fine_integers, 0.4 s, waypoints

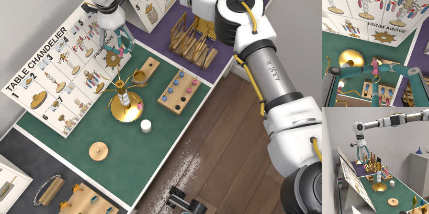R 627 -417 199, -9 4 -100, -33 -94 -1, 12, tips 0 -11 199, 11 7 199, -11 7 199. Base. Camera 227 -51 1078, 19 -28 -94, -84 -54 -1
62665,-41670,19935,-30662,5172,1427,1210,0,-1145,19874,1102,669,19881,-1114,672,19892,0,0,0

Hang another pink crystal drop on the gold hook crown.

67367,-35210,19205,-28141,13579,2972,0,0,-217,19573,-175,-131,19395,229,-72,19357,-14,0,-2
